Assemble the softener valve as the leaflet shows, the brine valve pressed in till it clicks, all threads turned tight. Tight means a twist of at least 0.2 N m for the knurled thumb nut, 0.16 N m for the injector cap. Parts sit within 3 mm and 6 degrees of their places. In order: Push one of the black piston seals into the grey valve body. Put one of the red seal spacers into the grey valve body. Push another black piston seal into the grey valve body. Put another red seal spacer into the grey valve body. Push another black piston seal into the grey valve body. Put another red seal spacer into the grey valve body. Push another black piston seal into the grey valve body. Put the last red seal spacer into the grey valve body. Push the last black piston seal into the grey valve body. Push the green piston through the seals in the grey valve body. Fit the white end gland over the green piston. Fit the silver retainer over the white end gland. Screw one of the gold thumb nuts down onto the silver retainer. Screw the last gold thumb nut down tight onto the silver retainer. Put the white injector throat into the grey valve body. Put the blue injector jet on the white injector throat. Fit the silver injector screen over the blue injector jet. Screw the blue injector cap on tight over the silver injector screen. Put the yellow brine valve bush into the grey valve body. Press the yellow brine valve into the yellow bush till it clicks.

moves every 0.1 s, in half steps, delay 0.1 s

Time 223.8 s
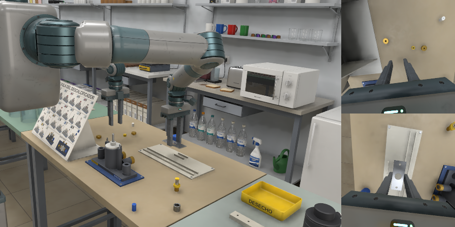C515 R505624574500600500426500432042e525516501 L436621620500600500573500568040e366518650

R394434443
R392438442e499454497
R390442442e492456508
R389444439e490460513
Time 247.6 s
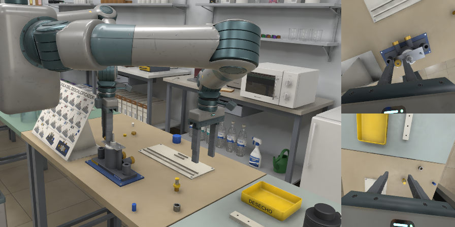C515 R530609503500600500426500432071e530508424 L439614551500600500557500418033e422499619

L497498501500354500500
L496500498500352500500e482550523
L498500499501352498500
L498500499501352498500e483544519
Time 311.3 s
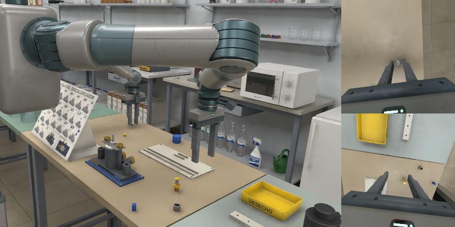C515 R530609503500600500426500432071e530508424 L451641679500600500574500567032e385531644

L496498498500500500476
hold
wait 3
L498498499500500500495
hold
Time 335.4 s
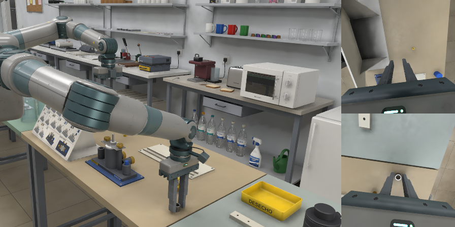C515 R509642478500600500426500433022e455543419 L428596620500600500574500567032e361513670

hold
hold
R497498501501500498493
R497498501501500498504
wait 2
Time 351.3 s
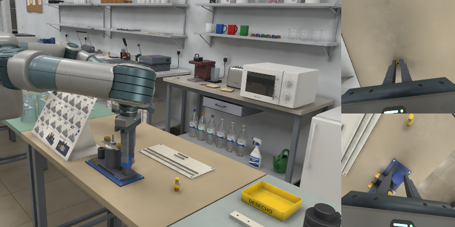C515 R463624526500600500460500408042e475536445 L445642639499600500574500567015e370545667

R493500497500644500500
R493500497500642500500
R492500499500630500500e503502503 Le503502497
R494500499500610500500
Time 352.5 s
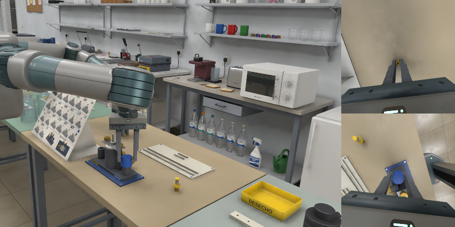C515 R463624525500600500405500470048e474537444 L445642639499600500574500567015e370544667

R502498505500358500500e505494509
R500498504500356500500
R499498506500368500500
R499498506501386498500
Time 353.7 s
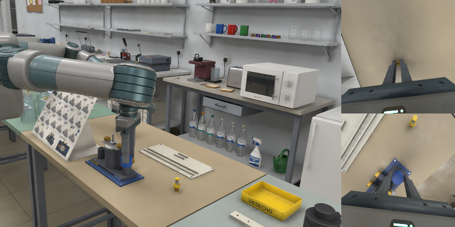C515 R463624526500600500466500406041e475536445 L445642639499600500574500567015e370544667

R493498497500642500500
R492498499500640500500
R491498501500630500500e500502504
R491498501500616500500e502500505
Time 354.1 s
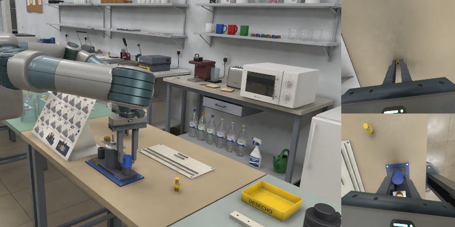C515 R463624525500600500408500462041e474537444 L445642639499600500574500567015e370544667

R493498501500584500500e502496505
R495498502500548500510
R499498502500500500507
R501498503500454500500
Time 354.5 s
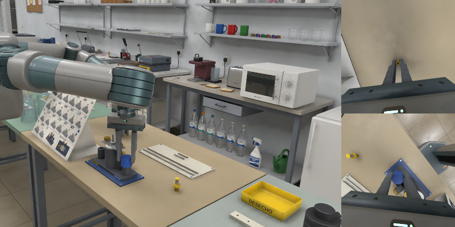C515 R462624525500600500401500516043e474537444 L445642639499600500574500567015e370544667

R502498501500414500500
R502498501500386500500
R504498502500370500500e502494505
R503498503500362500500
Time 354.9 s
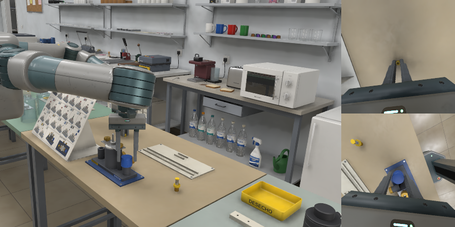C515 R462624526500600500403500478048e474537444 L445642639499600500574500567015e370544667

R502496505500360500500
R501496507500358500500
R499496506500362500500e505492509
R499498506500376500500
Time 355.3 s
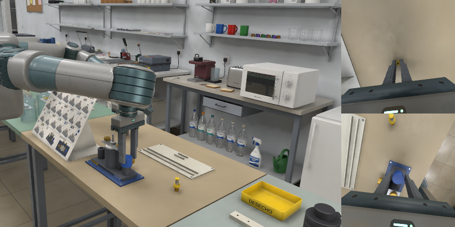C515 R463624526500600500450500414048e475536445 L445642639499600500574500567015e370544667

R498498504500406500500
R497498501500446500500
R498498499500490500488
R497498497500538500500
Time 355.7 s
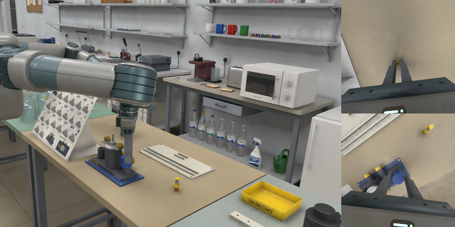C515 R463624527500600500508500400048e475535446 L445642639499600500574500567015e370544667

R497500497500580500500
R495500496500614500500e498502499
R495500496498632499500
R493500495498640499500
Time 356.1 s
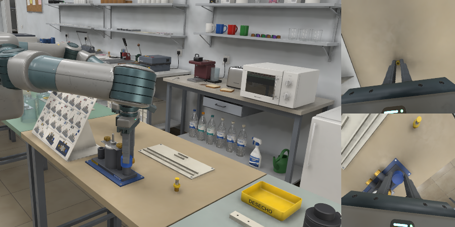C515 R463624526500600500473500404041e475536445 L445642639499600500574500567015e370544667

R493500497500642500500
R492500499500640500500e500504500
R492500499500636500500e500498504
R491500501500622500500
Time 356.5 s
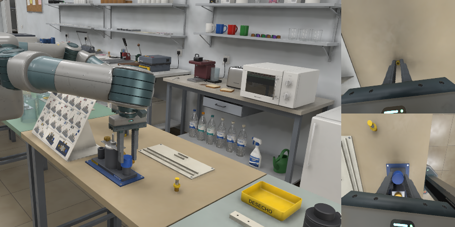C515 R463624525500600500411500454041e474537444 L445642639499600500574500567015e370545667

R493500501500600500500
R495498502500564500500
hold
hold
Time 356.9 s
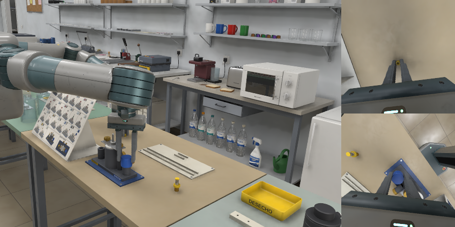C515 R462624525500600500401500514041e474537444 L445642639499600500574500567015e370545667

hold
hold
R499498502501468498510
R501498503501434498506
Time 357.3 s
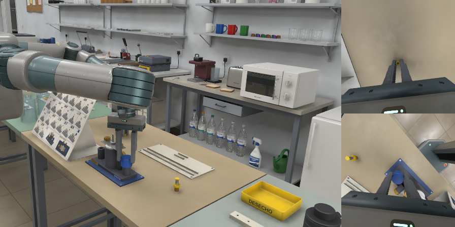C515 R462624525500600500402500519041e474537444 L445642639499600500574500567015e370544667

R502498501500398500500
R504498502500378500500e502494505
R504498502500366500500
R503498503500362500500
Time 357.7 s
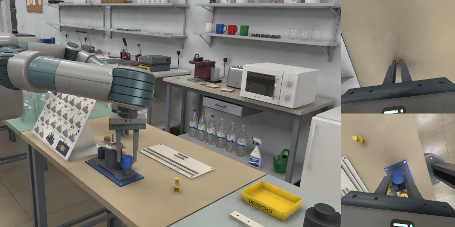C515 R462624525500600500405500470047e474537444 L445642639499600500574500567015e370544667

R502498505500358500500
R501498507500356500500e507492514 Le503502497
R501498507500368500500
R499498506500386500500
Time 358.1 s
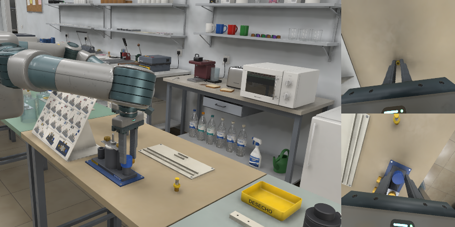C515 R463624526500600500457500410047e475536445 L445642639499600500574500567015e370544667

R498496504500422500500
R497498501500460500489
R496498498500510500500
R495500496500554500500
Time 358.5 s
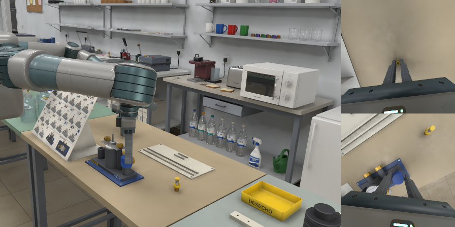C515 R464624527500600500509500400043e475535446 L445642639499600500574500567015e370544667

R495500496500596500500
R493500495500624500500e500502500 Le503504499
R493500495500638500500
R491500496500642500500
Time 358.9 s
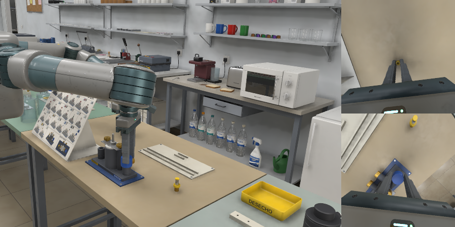C515 R464624526500600500466500406042e475536445 L445642639499600500574500567015e370544667

R490500498500642500500
R490500498500642500500e500500504
R491500501500632500500
R490500502500618500500
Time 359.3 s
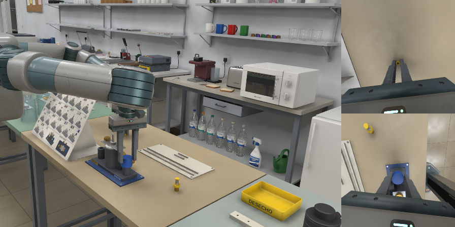C515 R463624525500600500408500461042e474537444 L445642639499600500574500567015e370544667

R492500503500586500500
R497500503500548500510
R498498504500500500506
R501498503500456500500
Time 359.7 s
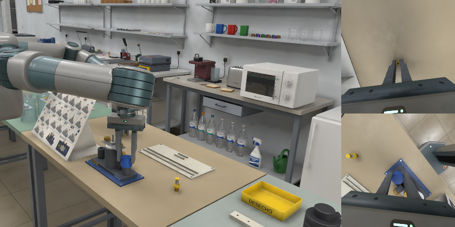C515 R462625525500600500401500516046e474537444 L445642639499600500574500567015e370544667

R502496501500416500500
R502498501500386500500e501494503
R502498501500370500500
R503498503500362500500
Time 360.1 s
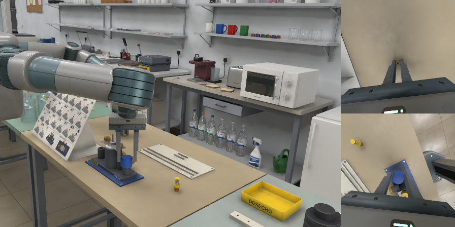C515 R462625526500600500403500478048e474537444 L445642639499600500574500567015e370544667

R502498505500360500500e505496509
R501498507500356500500
R499498506500362500500
R499498506500376500500e505492509
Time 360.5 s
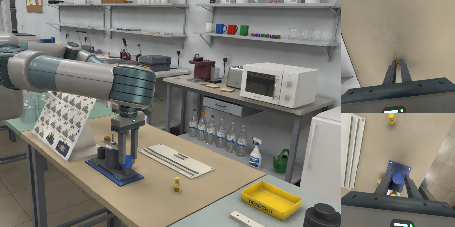C515 R463625526500600500450500414048e475536445 L445642639499600500574500567015e370544667

R498498504500406500500
R499496502500446500500
R497498501500492500489
R496498498500538500500
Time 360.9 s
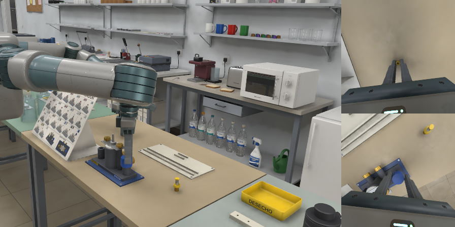C515 R463625527500600500508500400048e475535446 L445642639499600500574500567015e370544667

R495498496500580500500
R496498494500612500500
R494500493500632500500e497504497
R493500495500640500500
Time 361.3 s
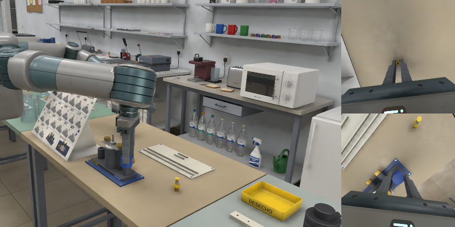C515 R463625526500600500473500404042e475536445 L445642639499600500574500567015e370544667

R493500497500642500500
R493500497500640500494e500502500 Le503502497
R492500499500636500500e501502503
R491498501500622500500e501500507
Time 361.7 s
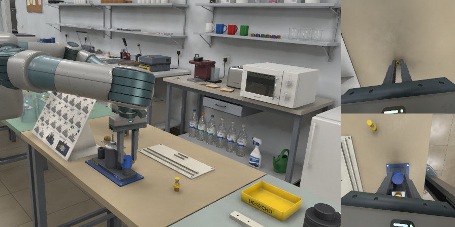C515 R463625525500600500411500455042e474537444 L445642639499600500574500567015e370544667

R493498501498600499500e505502504
R495498502500562500500
R497498501500520500510
R499498502501470498506
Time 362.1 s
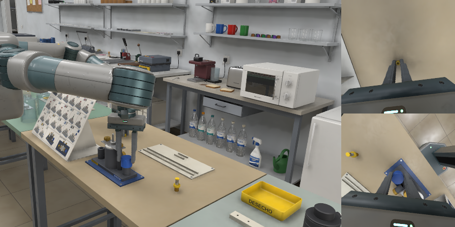C515 R462625525500600500401500515042e474537444 L445642639499600500574500567015e371544667

R502498501500430500500
R502498501500396500500e501496507
R504498502500376500500
R503498503500364500500
